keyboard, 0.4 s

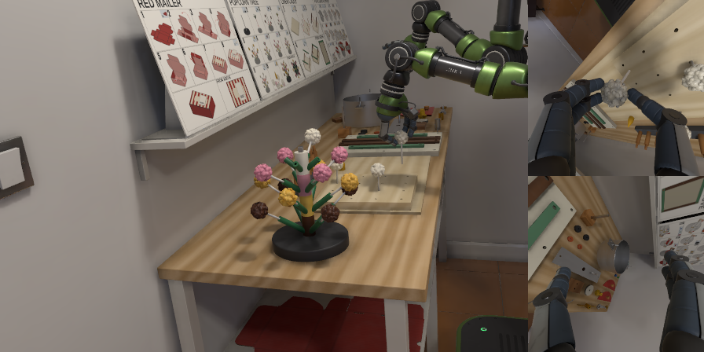R 486 199 1961, -44 52 73, -27 -86 44, 126, tips 0 -75 146, 12 74 147, -12 74 147. L 343 344 1368, 27 87 41, -84 42 -33, 31, tips 0 23 145, 12 -24 146, -12 -24 146. Base. Camera 507, -4 29 96, 99 12 0

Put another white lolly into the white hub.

L> a37 r44 s72 i9 q10 j6 x15
